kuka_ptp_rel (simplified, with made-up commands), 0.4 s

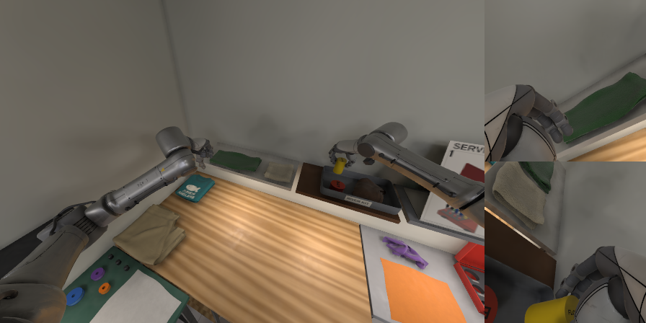R joints 58 59 -47 89 65 -56 -16, 798 -349 432, 30 -27 -91, 66 75 0, 33, tips 14 25 134, 25 74 136, 7 75 135, -11 47 60. L joints 40 48 -30 120 29 -82 50, 689 244 462, 26 -2 -97, -96 8 -26, 45, tips 14 -20 134, 25 -81 135, 6 -81 135, -11 -82 132. Torso joints 925. Base. Head 8 35. Camera 145 12 861, 81 11 -58, 14 -99 0

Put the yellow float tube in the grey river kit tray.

R: PTP_REL {A1 -1.74, A2 -0.63, A3 -0.33, A4 -0.36, A5 -1.32, A6 1.70, A7 -0.06}
R: GRIP(17.7)
L: GRIP(44.7)
